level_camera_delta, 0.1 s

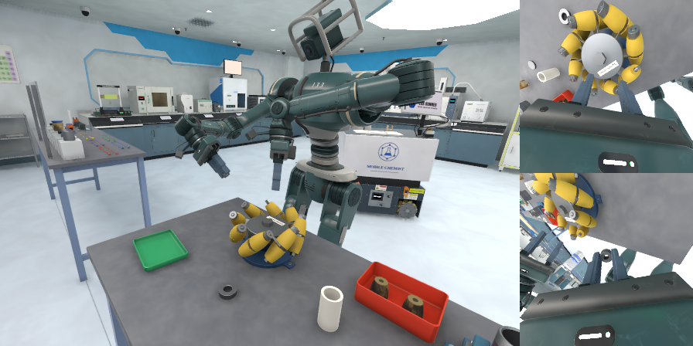R -115 256 795, 65 70 -29, -49 68 54, 19. L 52 242 644, -7 96 -28, 8 29 95, 45. Base. Camera 424, 1 31 95, 100 -3 0

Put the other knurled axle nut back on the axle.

R538507469494494503490 L520477472503504514500 B500500500
